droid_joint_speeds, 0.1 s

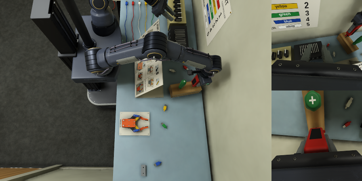R joints -6 56 -22 58 -2 66 -14, 626 -269 963, 0 0 -100, -14 99 0, 42. L joints 3 13 34 128 76 -27 93, 472 62 1125, 76 -25 -60, -31 -95 0, 28. Torso joints 577. Base. Camera 257 -612 1917, 0 30 -96, 100 -3 -1

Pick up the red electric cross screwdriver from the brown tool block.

[0.00, 0.00, 0.00, 0.00, 0.00, 0.00, 0.00, 0.98, 0.00, 0.00, 0.00, 0.00, 0.00, 0.00, 0.00, 0.74, 0.000, 0.000, 0.000, 0.00]
